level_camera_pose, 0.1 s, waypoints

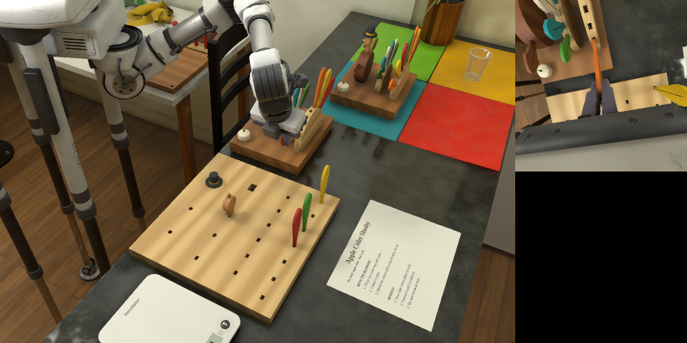R 73 708 872, 19 91 36, 88 0 -48, 5. Base. Camera 844, 1 68 73, 100 -2 0
R518677468519591536588500452005 B500500500

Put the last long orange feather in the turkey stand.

R519677469519591536588501452000
